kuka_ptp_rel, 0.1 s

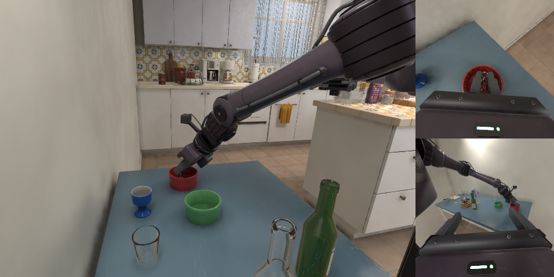R joints -38 46 18 143 -52 27 -141, 285 -67 294, 16 98 -11, 99 -16 -4, 110. L joints 59 58 -88 82 -22 -22 -82, 633 347 47, 64 0 -77, 0 -100 0, 14. Torso joints 785. Camera 248 856 354, 47 -83 -31, -86 -50 3

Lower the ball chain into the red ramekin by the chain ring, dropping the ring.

L: PTP_REL {A1 -0.26, A2 -0.24, A3 -0.13, A4 -0.40, A5 0.42, A6 0.12, A7 -0.15}
L: GRIP(11.3)
